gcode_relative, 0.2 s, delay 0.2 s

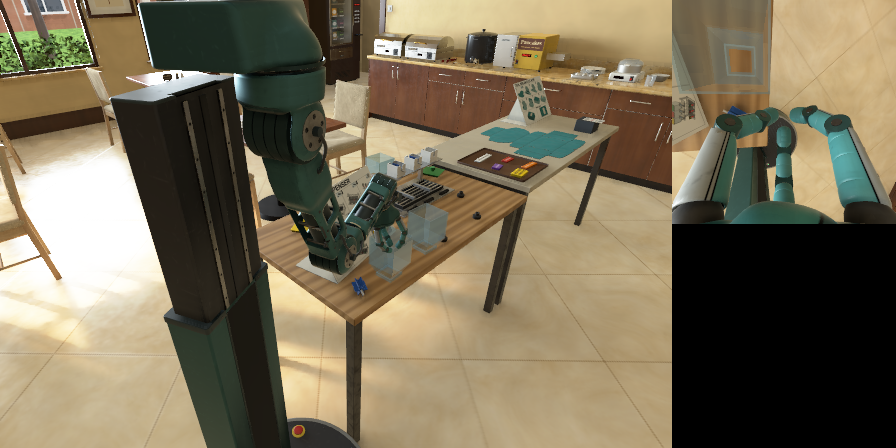R 156 468 936, 28 11 -96, 64 -76 10, 17, tips 0 -17 153, 15 8 152, -15 9 153. Base. Camera 378 -536 1613, -32 80 -51, 93 37 -2

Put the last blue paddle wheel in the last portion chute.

G91 G1 X-43.2 Y-14.7 Z-30.2 A0.6 B-4.2 C7.0 S17.0
